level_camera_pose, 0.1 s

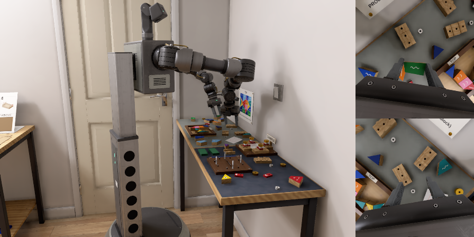R 337 438 1690, 17 94 29, 87 0 -49, 59. L 289 442 1940, 27 93 -26, -70 0 -71, 55. Base. Camera 527, 0 23 97, 100 1 0
R584610672517594529587500451059 L572611735527593474430500429055 B500500500

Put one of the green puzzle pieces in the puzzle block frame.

R592610670524592530578500437059 L569611732522593469419500442050
